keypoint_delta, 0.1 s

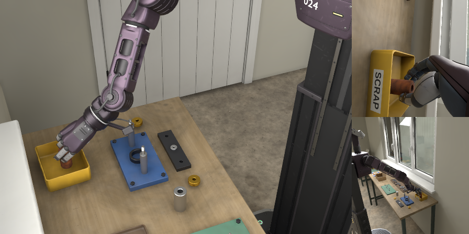R -277 882 885, -57 77 30, -47 0 -88, 25, tips 11 19 105, 20 56 105, 5 57 106, -9 36 47, -18 35 43. Base. Camera 939, 0 65 76, 100 0 0

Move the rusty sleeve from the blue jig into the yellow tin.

R500488499503500507496500494t500496500i500505500m500505500r500500500l501499501
